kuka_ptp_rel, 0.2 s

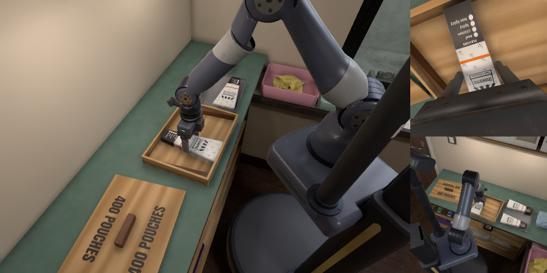R joints -51 54 88 0 38 8, 350 354 819, 0 0 -100, 68 -73 0, 78. Torso joints 536. Base. Camera -203 573 1493, 60 -30 -74, -42 -91 2

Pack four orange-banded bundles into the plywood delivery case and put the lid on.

PTP_REL {A1 0.57, A2 -2.81, A3 0.12, A4 -0.02, A5 2.74, A6 0.69}
GRIP(92.2)
